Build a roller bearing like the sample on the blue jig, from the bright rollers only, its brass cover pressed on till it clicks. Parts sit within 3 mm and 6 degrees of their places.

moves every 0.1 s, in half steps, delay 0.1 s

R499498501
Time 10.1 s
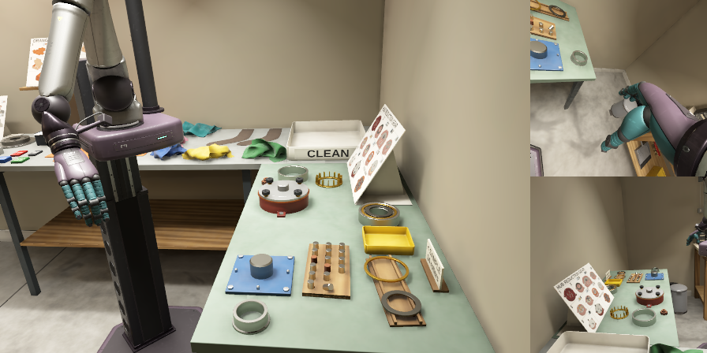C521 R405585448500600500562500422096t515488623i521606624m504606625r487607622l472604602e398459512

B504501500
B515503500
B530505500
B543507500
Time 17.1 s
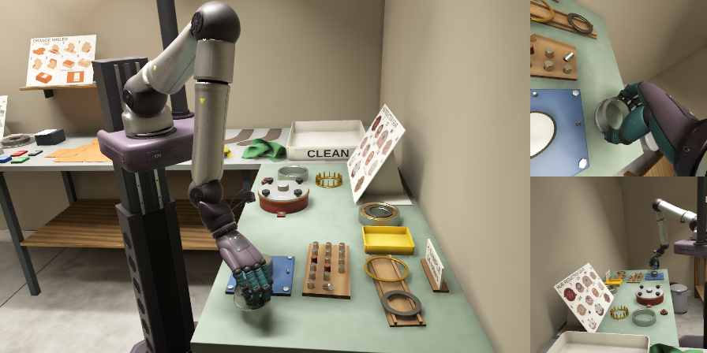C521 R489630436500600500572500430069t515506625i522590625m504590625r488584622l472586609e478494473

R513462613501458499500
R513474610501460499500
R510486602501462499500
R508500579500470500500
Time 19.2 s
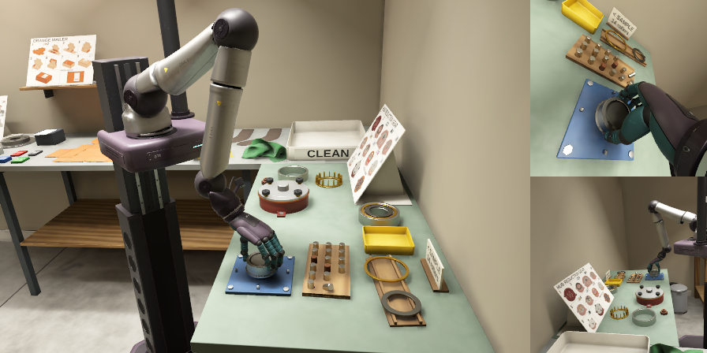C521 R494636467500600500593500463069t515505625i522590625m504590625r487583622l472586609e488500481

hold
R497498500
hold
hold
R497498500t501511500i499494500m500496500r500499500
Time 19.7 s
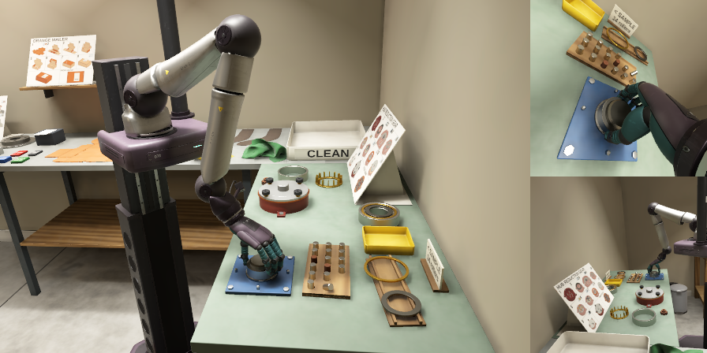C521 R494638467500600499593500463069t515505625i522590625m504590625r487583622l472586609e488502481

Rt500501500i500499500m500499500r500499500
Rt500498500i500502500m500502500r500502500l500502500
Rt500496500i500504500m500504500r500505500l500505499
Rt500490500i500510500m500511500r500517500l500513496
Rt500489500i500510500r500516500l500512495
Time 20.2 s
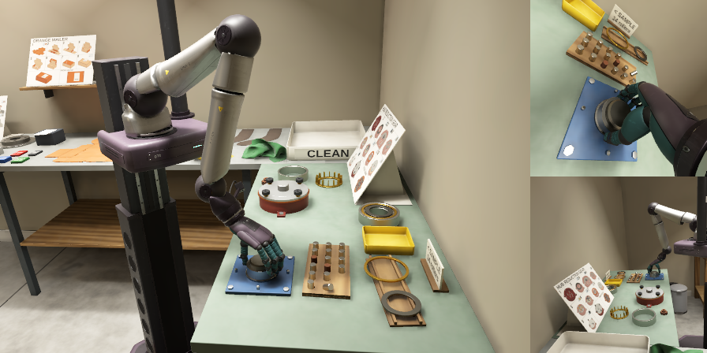C521 R494638467500600499593500463075t515502625i522592625m504592625r487586622l472589609e488502481

Rt500493500
Ri499501500
hold
hold
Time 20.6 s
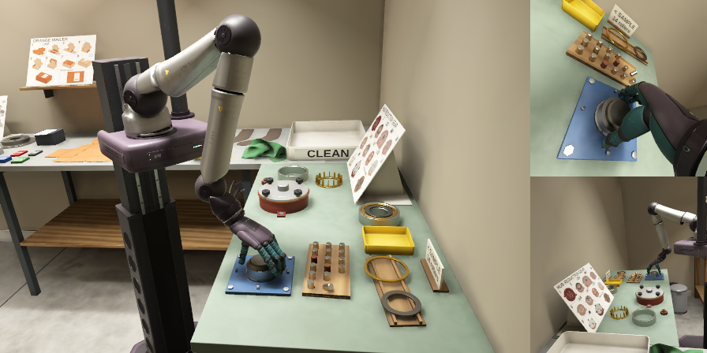C521 R494638467500600499593500463094t515492624i521601625m504601625r487601622l472600604e488502481

R499488501l500501500
R499468501
R499452501
R496444501
R496452501
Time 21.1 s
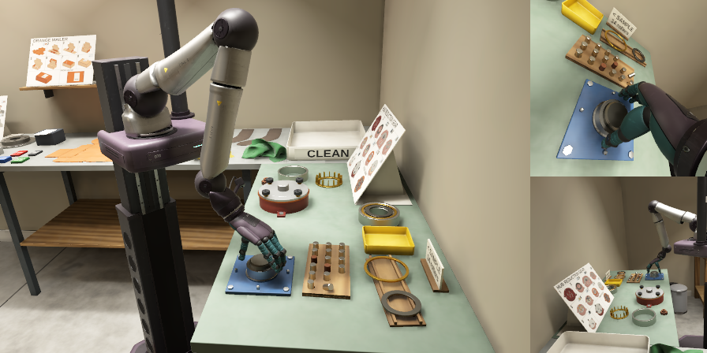C521 R494634467500600499593500463094t515492624i521601625m504601625r487601622l472601604e487498482

hold
hold
hold
hold
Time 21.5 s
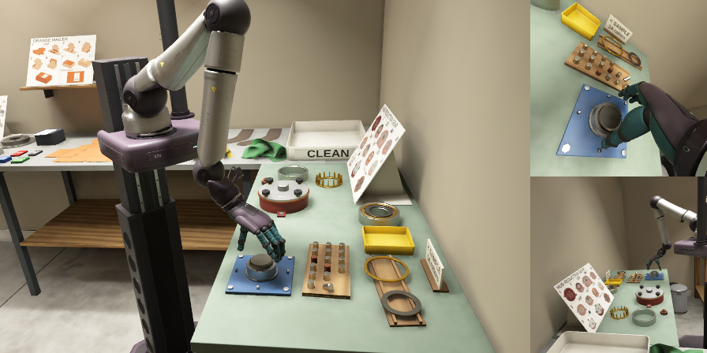C521 R494628467500600499593500463094t515492624i521601625m504601625r487601622l472601604e484491483

R497498500m500499500
Rt500499500i499501500m500485499r500493500l500498501
Rt500497499i497503499m501458485r500464494l502480506
Rt500496499i495503499m502448461r502444471l506450496
Ri496502499m502463455r503452449l507441469
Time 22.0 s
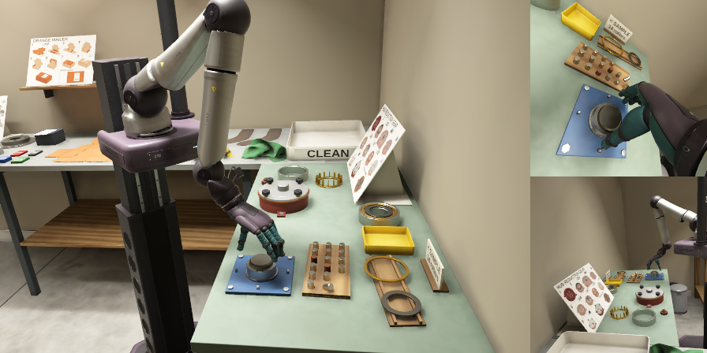C521 R494628467500600499593500463086t515491624i519603625m504581622r487587622l472595607e483491483

Rm502485467r502477457l504463452
Rm501497486r501496478l502490466
Rl500501484
Rr500500498l501500497
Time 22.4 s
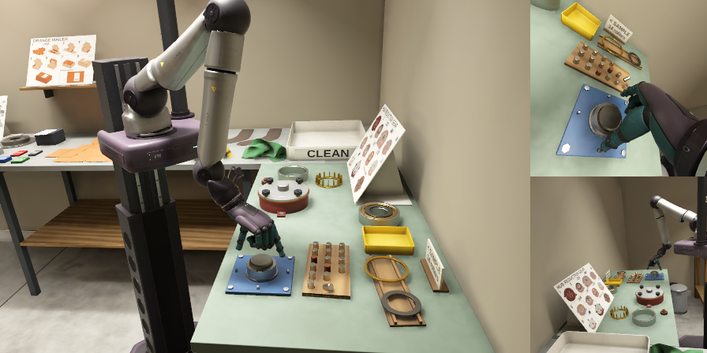C521 R494628467500600499593500463071t515488623i516605624m506544575r490540570l479538564e483491483

R506494509500498500500t500511501i500489501m500500499r500500496l500501496
R521484524500496500500
R545476549500492500500t500514501i500486501
R569476573500490500500t499512500i499487500
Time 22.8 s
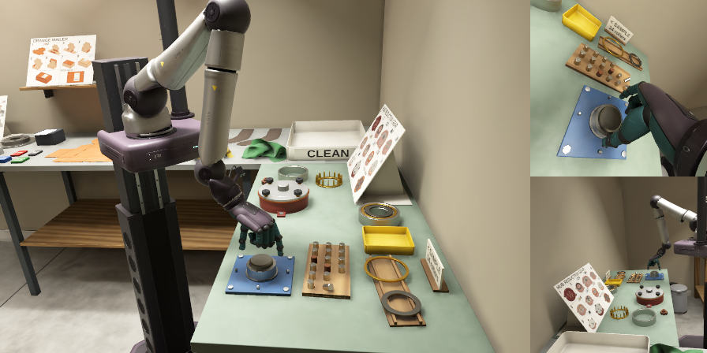C521 R495627468500600500593500464058t515497624i516595625m506544574r490540567l478539560e484490485

R585482590500488500500t500512500i500487500e525478588
R594488599500486500500t500512500i500489500e527484594
R597492601500486500500t500511500i500488500e524490594
R597494601501486499500t500510500i500488500e520494589
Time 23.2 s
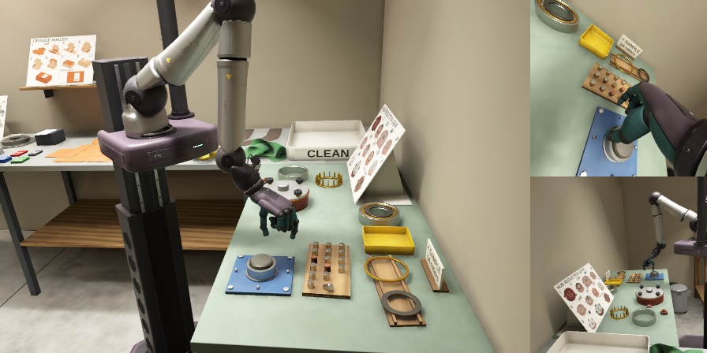C521 R508624482500600500596500471035t515511625i515580625m506544574r490540566l478539559e487486499

R594496604501486499500t500509500i500488500e519498588
R591496607500486500500t500509500i500488500
R588498610500484500500t500510500
R585500613500484500500t500511500i500494500
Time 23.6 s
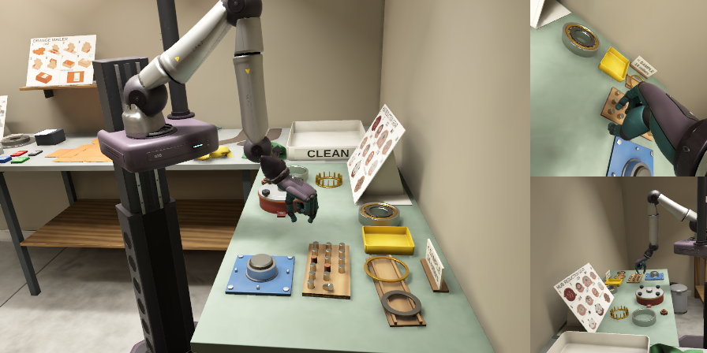C521 R525623500500600500598500479016t515523625i515565626m506544574r490540566l478539559e490485514

R579502615501484499500t500502499i500496499
R577502618499484499500t501507498i502489497m500500498r500501498l501500499
R571504621499484499500t500503499i500497499m499500500r500501500l501500500
R565504624499484499500t501510498i501493498m500500499r500500499l500500499
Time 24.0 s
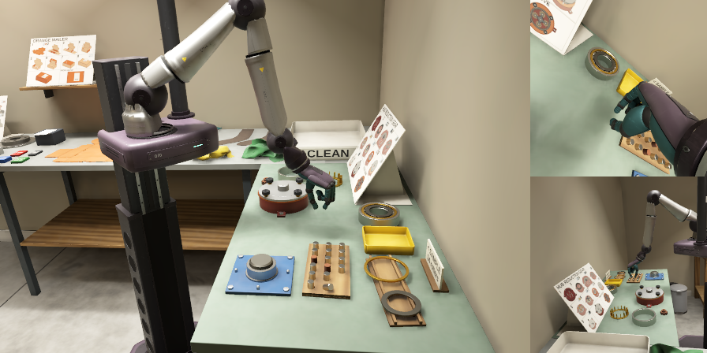C521 R540624520500600500599500489003t515532624i516556625m506544574r490540566l479539559e492487528

R559506626501484499500t501514495i502489495m500500497r500500497l500500497
R554506629501482499500t499499501i499505501m500500501r500500501l500500501
R548506632501482499500t499497501i499503501m500500501r500500501l500500501
R541508633500482500500t500496502i499507502m500500503r500500502l500500502
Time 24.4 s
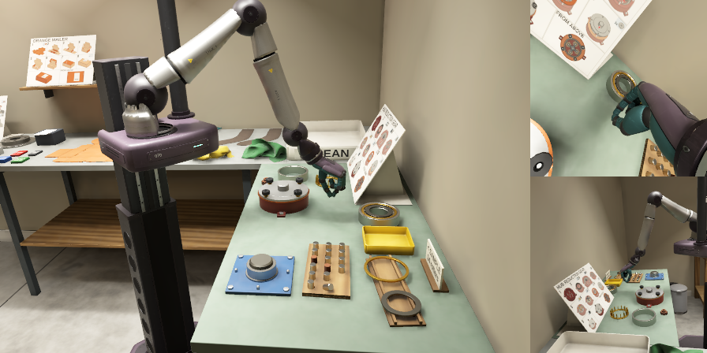C521 R551625543500600500600500499000t516539622i517552623m506544572r490540564l479540558e492491543

R534510635500482500500t500502500i500499500m500500501
R527512636500482500500t501509497i501492497m500500497r500500497l500500498
R520514637500482497500t500499501i500502501m500499500r500500501l500499500
R514516640500482497500m500500501r500500501
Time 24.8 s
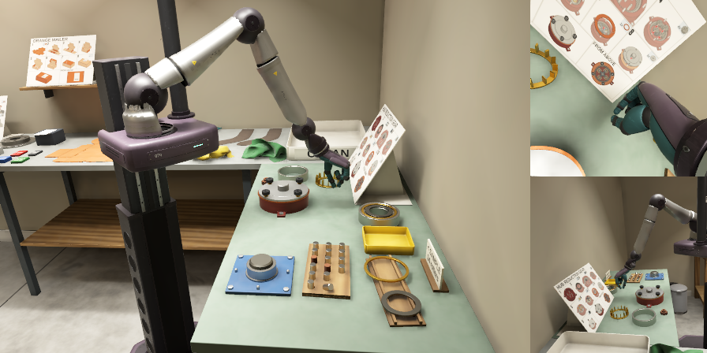C521 R558627566499600500600501510000t515539623i517553624m506544573r490540565l478540559e490497557

R510518639501484499500l501500501
R507522636500484500500
R504524619500486500500
R503526595500488500500
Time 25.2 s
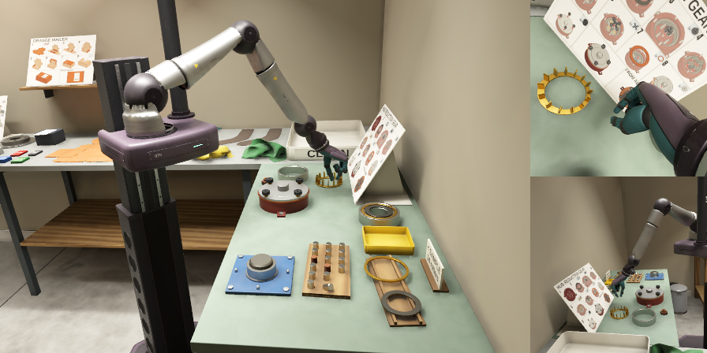C521 R560631591500600500598500520000t515535625i516557625m506544574r490540566l479539559e485506572

R502522562501492499500
R503518531
R501510513501498499500
R500506503
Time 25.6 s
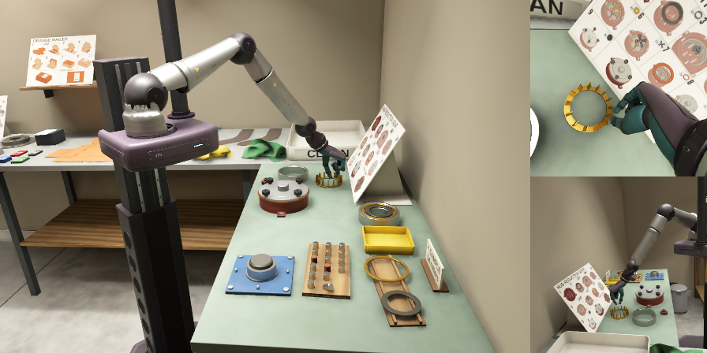C521 R561635604500600500597500525000t515535625i516558625m506544574r490540566l479539559e483513579

hold
hold
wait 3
R497498497
R499498496
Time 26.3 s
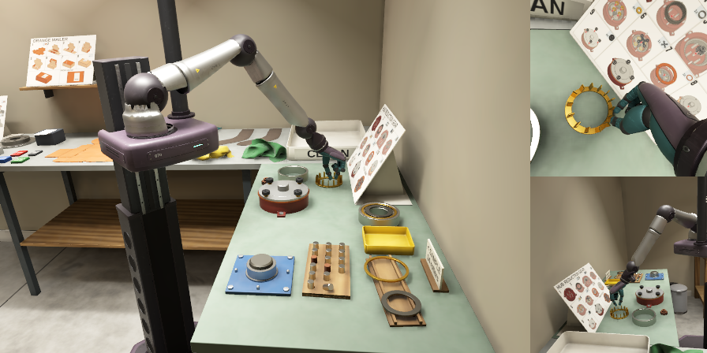C521 R561636605500600500597500526000t515535625i516558625m506544574r490540566l479539559e483514579

hold
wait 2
R500500497
R503502494
R503510494
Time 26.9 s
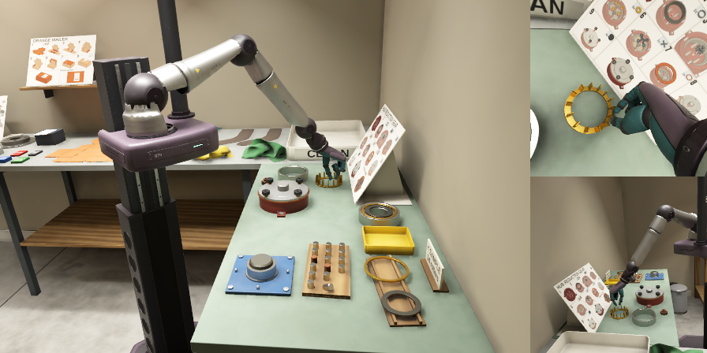C521 R561636604500600500597500526000t515535625i516558625m506544574r490540566l479539559e483514579

R501514496
R497518497
R496518499
R497514500
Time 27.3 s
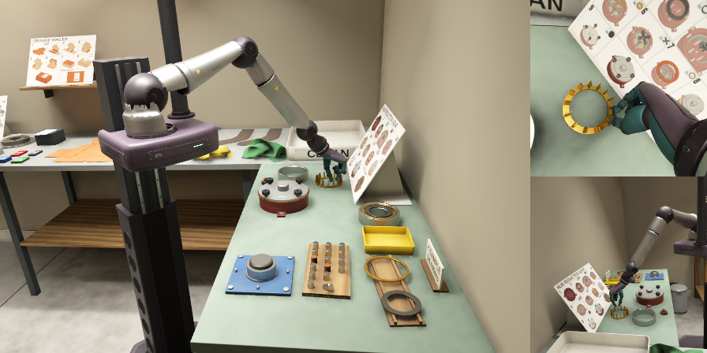C521 R562638604500600500597500526000t515535625i516558625m506544574r490540566l479539559e484516578

hold
hold
Ri499502500
hold
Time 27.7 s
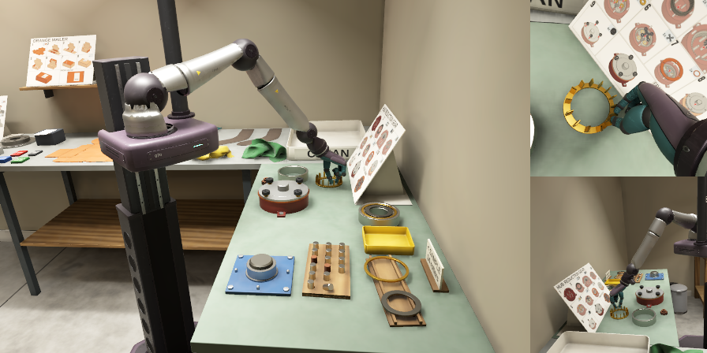C521 R562640604500600500597500526000t515536625i516557625m506544574r490540566l479539559e484518579

Rt500506500i500497501
hold
Rt500506500i501494500
Rt500503498i501495498
Rt501507497i502491497m500500498r500500498l500500499
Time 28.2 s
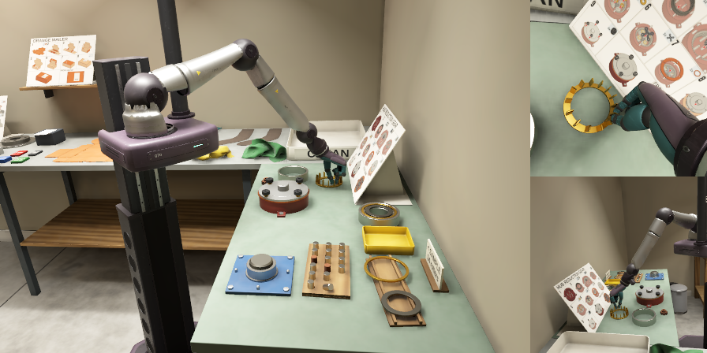C521 R562640604500600500597500526000t515540625i516556627m506544574r490540566l479539559e484518579

R499498499t501512495i502488495m500500497r500500497l500500497
Rm500500497r500500497
Rt501512496i502488496m500500497r500500497l501500497
Rm500500497r500500497
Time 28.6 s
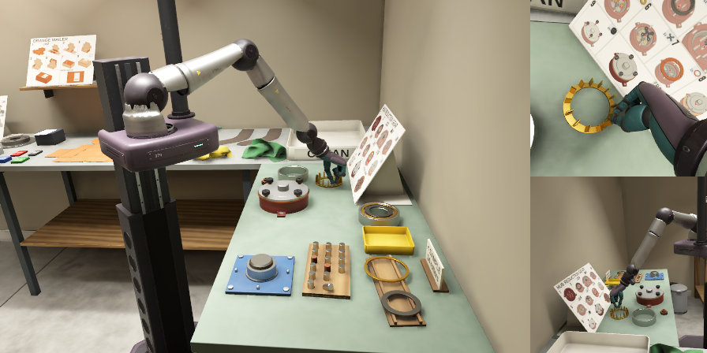C521 R562640604500600500597500526000t515540624i516554626m506544572r490540563l479539557e484518579

Rm500500497r500500497l501501498
R499494499i501488495m500500497r500500497l500500498
R497484503
R496472507m500500497r500501497l500500498
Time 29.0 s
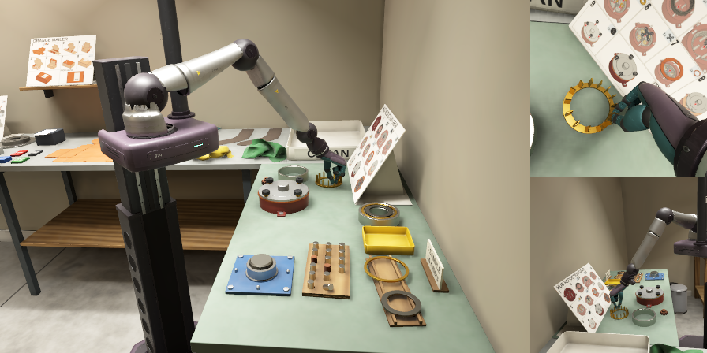C521 R562640604500600500597500526000t515540624i517554626m506544568r490540560l479540554e484518579

R496462513
R494456517m500500497l500501499
R491454523
R490452527t502512496m500501498r499501499l500501499
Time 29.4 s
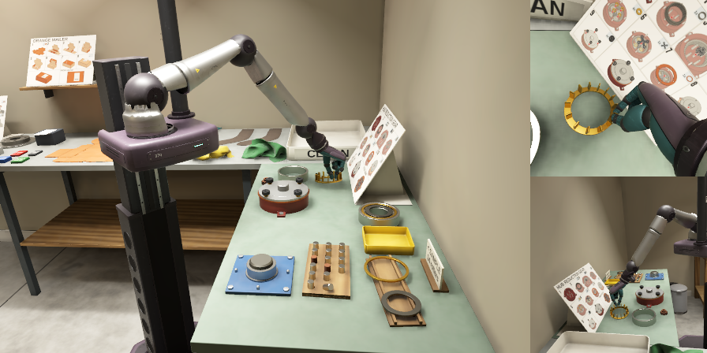C521 R562635605500600500597500526000t515541624i516554626m506544565r491541557l479540552e482514580

R488454531
R488454539
R487458547r500502499l500501500
R485458551
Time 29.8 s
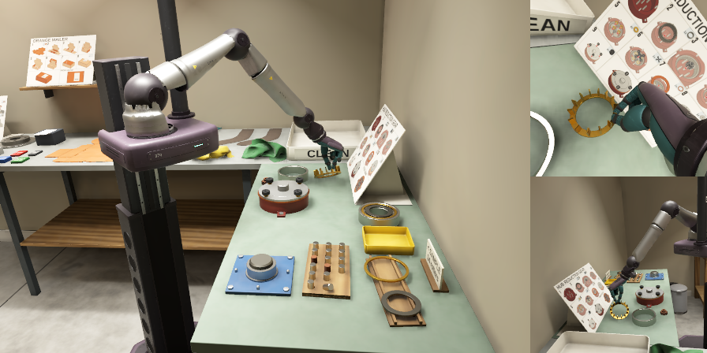C521 R560627611500600500597500526000t515541624i516554626m506545563r490542556l478541551e477509583

R485454542500502500500
R487450521500504500500
R492450469500512500500
R495454415500518500500
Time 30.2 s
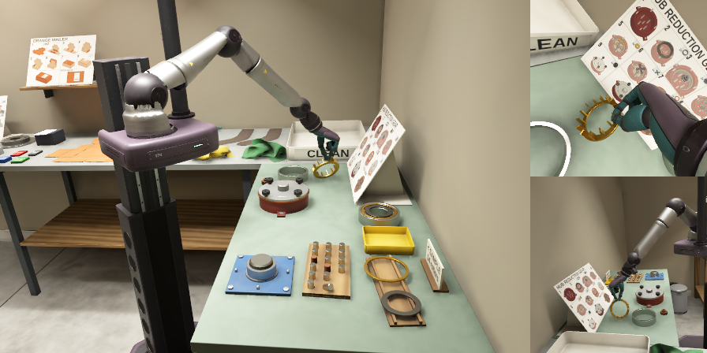C521 R558620619500600500597500525000t516540624i516554626m506545563r490543556l478542551e470507588

R500464377500524500500
R500472363500526500500
R499480359500528500500
R494482360500528500500
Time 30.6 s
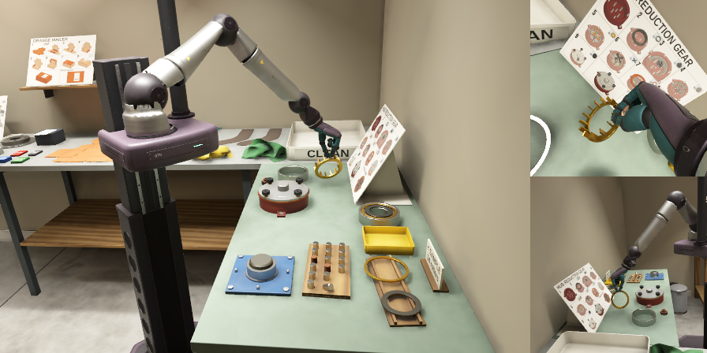C521 R558613601500600500599500513000t516540624i516554626m506545563r490543556l478542551e470498583

R490484361500528500500
R484486361500526500500
R479488361499526501500
R473490364499528501500
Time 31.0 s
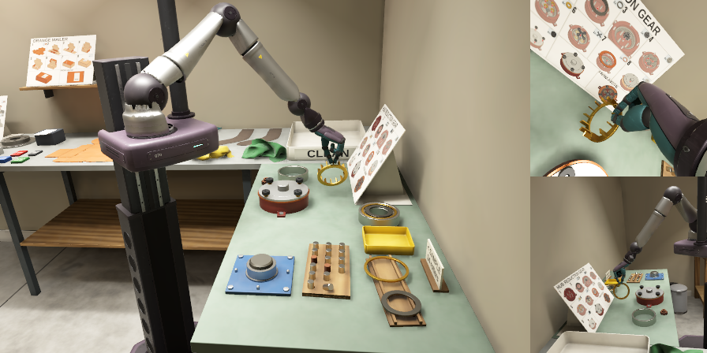C521 R557611577500600500600500496000t516540624i516554626m506545563r490543556l478542551e472490575

R466490365500528500500
R459492367500528500500
R453492367500526500500
R449494371500526500500
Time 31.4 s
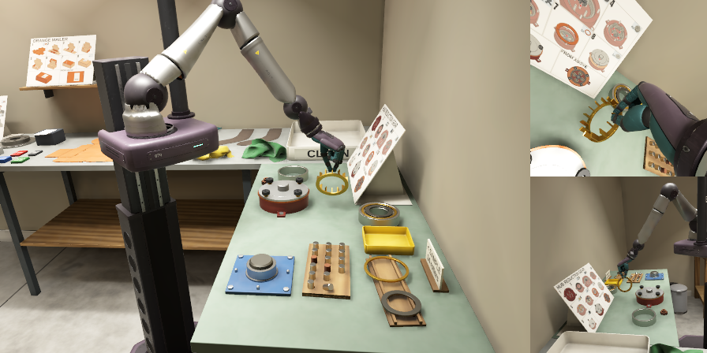C521 R552609553500600500598500479000t516540624i516554626m506545563r490543556l478542551e475485566

R443494374500526500500
R438494376500526500500
R431496378499526501500
R426498382499526501500
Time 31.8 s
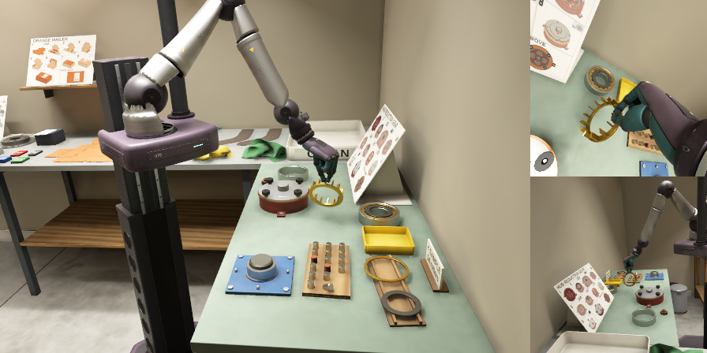C521 R543609531500600500593500464000t516540624i516554626m506545563r490543556l478542551e478479556

R421500385500524500500
R419500386500524500500
R415500387500524500500e509488432
R413502392500524500500e508492434
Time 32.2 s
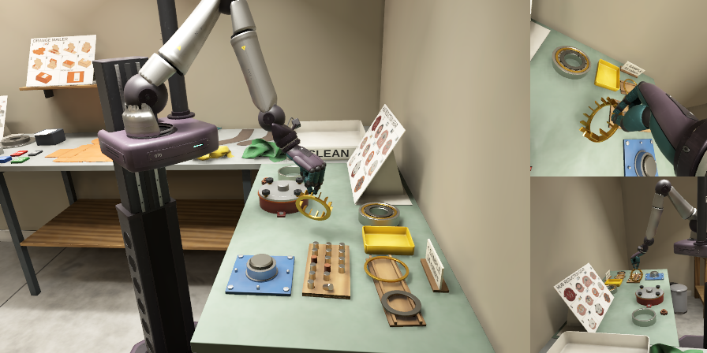C521 R528609508500600500586500449000t516540624i516554626m506545563r490543556l478542551e480475540

R411504394500524500500e509496429
R409506396500524500500e509498418
R409508396499524501500
R412512401499522501500
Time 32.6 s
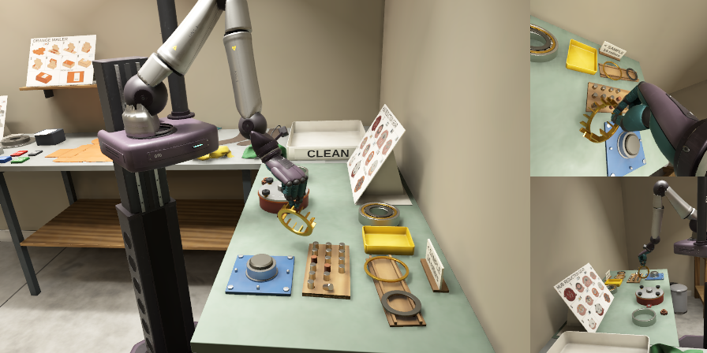C521 R515610491500600500579500438000t516540624i516554626m506545563r490543556l478542551e481474530

R427514420499518501500
R448514441500512500500
R469514466500508500500
R483510483
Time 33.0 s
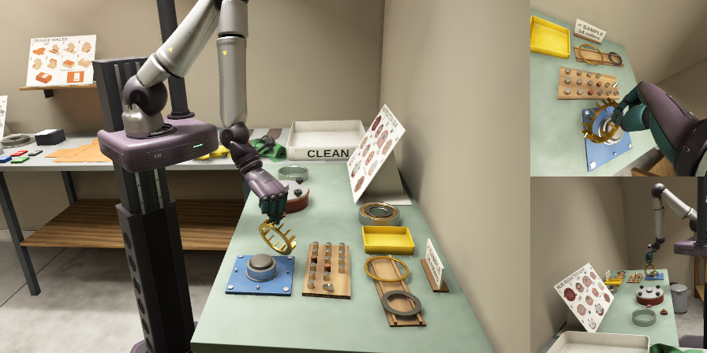C521 R503612476500600500571500430000t516540624i516554626m506545563r490543556l478542551e483476517

R492506494
hold
hold
hold
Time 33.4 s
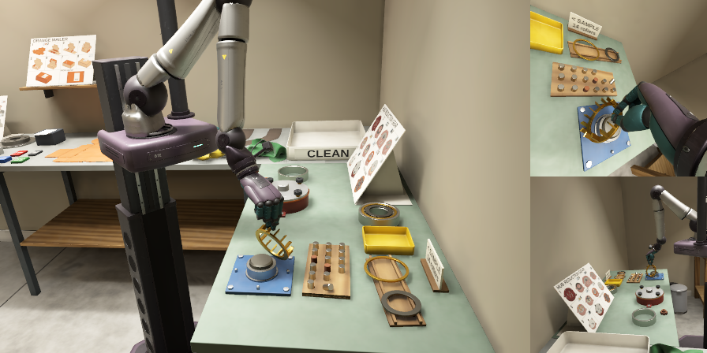C521 R501614474500600500570500428000t516540624i516554626m506545563r490543556l478542551e484478514

hold
hold
hold
R497498503
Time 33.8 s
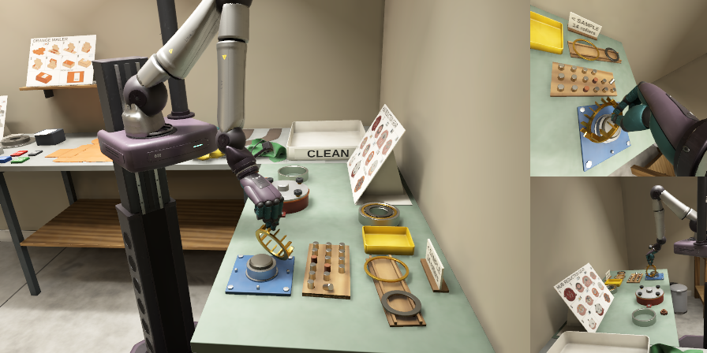C521 R501614474500600500570500428000t516540624i516554626m506545563r490543556l478542551e484478514

hold
hold
hold
hold
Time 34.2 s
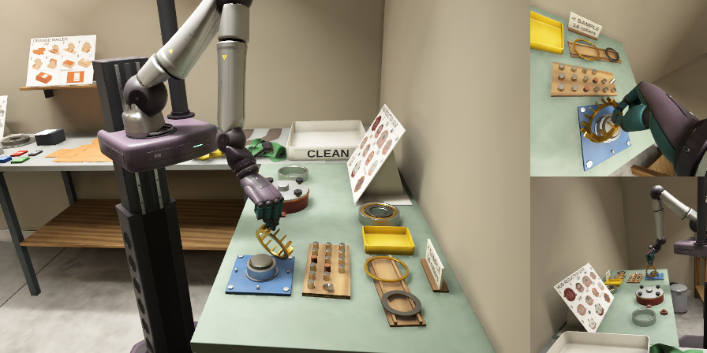C521 R501614474500600500570500428000t516540624i516554626m506545563r490543556l478542551e485478514

R497506500501502499500
R497514497501504499500
R492518491
R483518486
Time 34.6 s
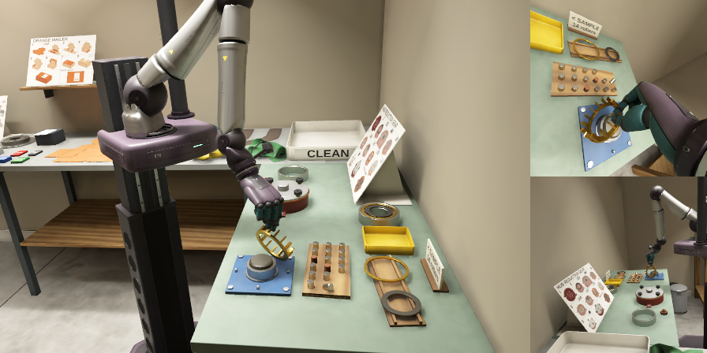C521 R501615474500600500569500428000t516540624i516554626m506545563r490543556l478542551e485479514

R469518474
R458520463
R448528456
R450532454e515544441
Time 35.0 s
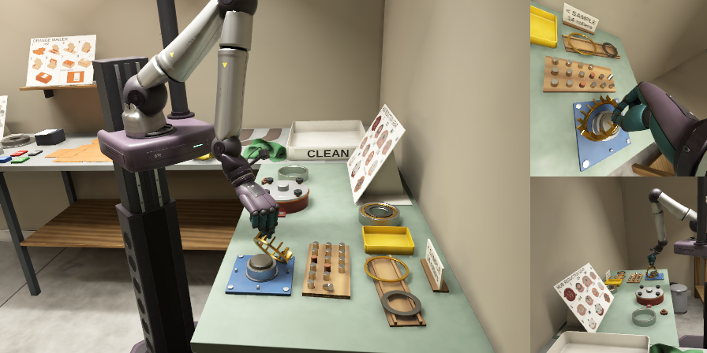C521 R497619470500600500569500427000t515540624i516554626m506545563r490543556l478542551e487483508

R455536460e518550449
R464536469e517550458
R472534477e513544459
R478530483e510538468
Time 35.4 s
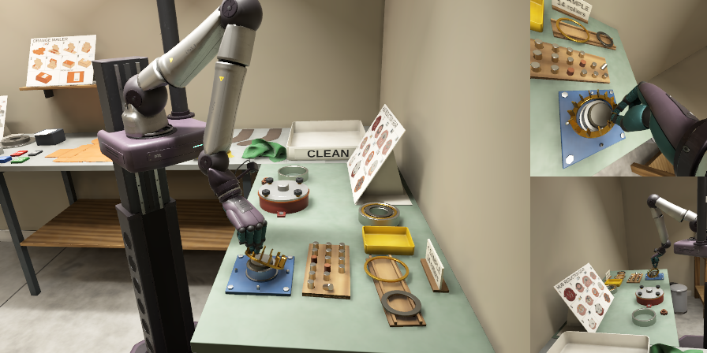C521 R490625463500600501569500427000t516540624i516554626m506545563r490543556l478542551e490491498

R482520487e506528475
R485514490e503518483
R487512490497502500500t501513495i502490496e502516484
R487516490e504522484
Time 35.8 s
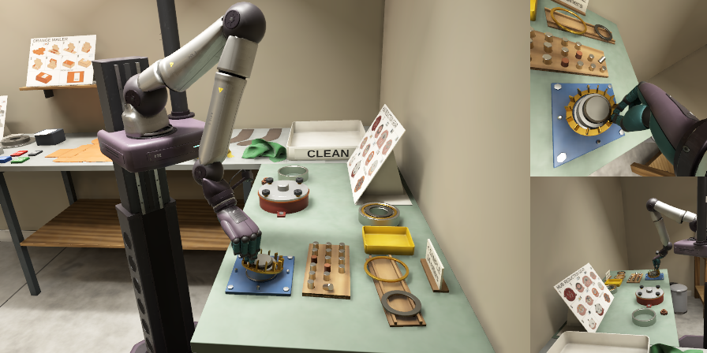C521 R487629460500600501569500427000t516540624i516554626m506545563r490543556l478542551e491496493

R489520491e507524485
R490520493500500500500e509526489
R492520494
R493518496
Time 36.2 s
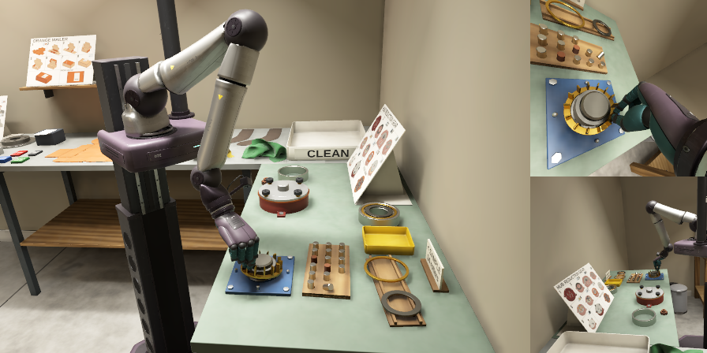C521 R485633458500600500568500427000t516541624i517554626m506545563r490543556l478542551e492500490

R494518497
R496516499
R496512501
hold
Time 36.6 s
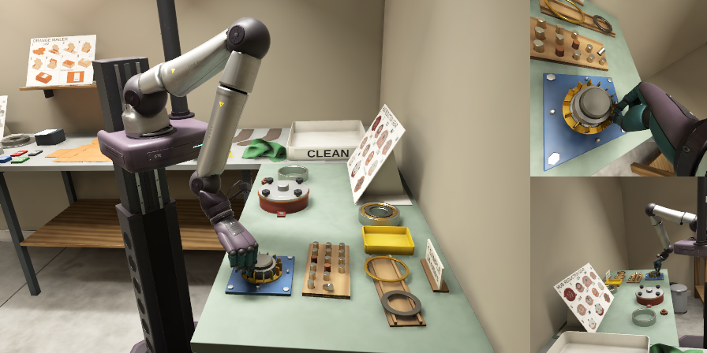C521 R484636458500600500568500427000t515541624i517554626m506545563r490543556l478542551e494504489

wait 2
Rt501509497i501491497
Rt500503499i500497499
Rt500499500i500501500
Rt500497500i500503500
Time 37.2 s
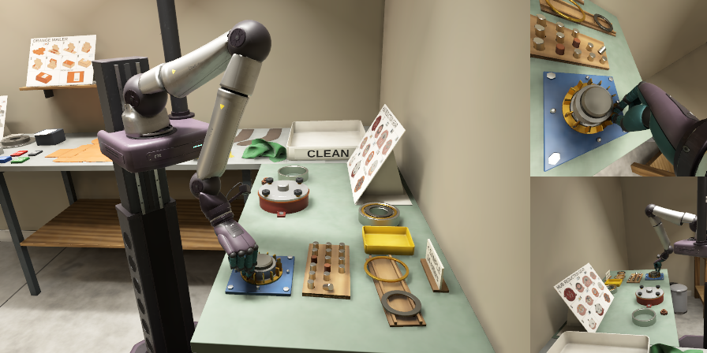C521 R484637458500600500568500427000t515540624i516555626m506545563r490543556l478542551e494505488

Rt500497500i500503500
hold
Rt500498500m500500502r500499502l500499501
Rt500498500m500501504r500496504l500500503
Rm500499507r500499505l500499504
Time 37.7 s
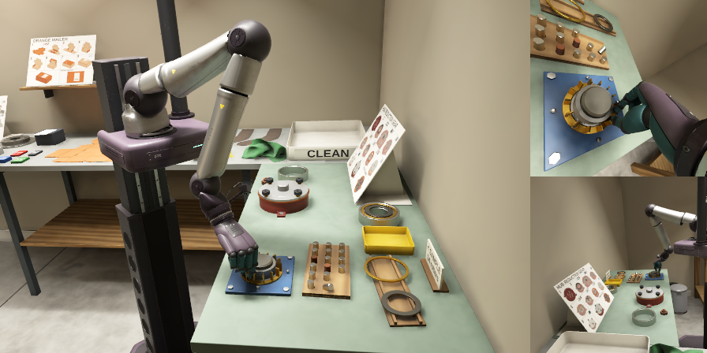C521 R484637458500600500568500427000t515537624i516558626m506545563r490543556l478542551e494505489

Rm500499504r500499503
R497496500m500500502r500500502
R497480500m500500502r500500502l500500502
R497462500r500500502
